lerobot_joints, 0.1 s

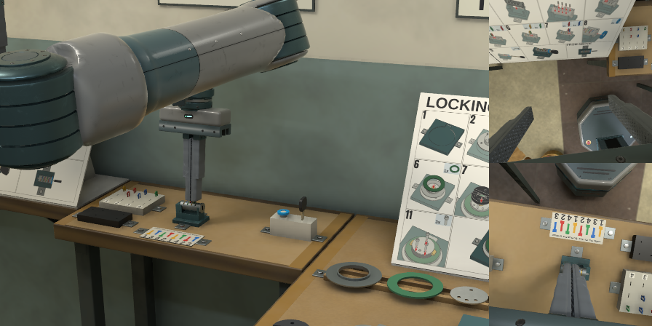R joints 95 22 -110 73 -74 78 53, 691 -145 59, -12 1 -99, 9 100 0, 1. L joints 115 44 -98 95 -72 97 -129, 613 272 306, 0 0 -100, 0 -100 0, 128. Torso joints 666. Camera -634 -755 590, 89 34 -31, 35 -94 -2
{"right_j1.pos": 95.2, "right_j2.pos": 22.0, "right_j3.pos": -110.4, "right_j4.pos": 73.1, "right_j5.pos": -74.3, "right_j6.pos": 77.9, "right_j7.pos": 52.5, "right_grip.pos": 1, "left_j1.pos": 114.6, "left_j2.pos": 43.6, "left_j3.pos": -98.4, "left_j4.pos": 95.0, "left_j5.pos": -71.7, "left_j6.pos": 97.0, "left_j7.pos": -128.7, "left_grip.pos": 100, "t1.pos": 666.4}

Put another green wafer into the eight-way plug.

{"right_j1.pos": 96.4, "right_j2.pos": 23.9, "right_j3.pos": -111.6, "right_j4.pos": 79.9, "right_j5.pos": -79.2, "right_j6.pos": 73.3, "right_j7.pos": 58.1, "right_grip.pos": 0, "left_j1.pos": 114.6, "left_j2.pos": 43.5, "left_j3.pos": -98.4, "left_j4.pos": 94.8, "left_j5.pos": -71.7, "left_j6.pos": 97.0, "left_j7.pos": -128.7, "left_grip.pos": 100, "t1.pos": 666.1}
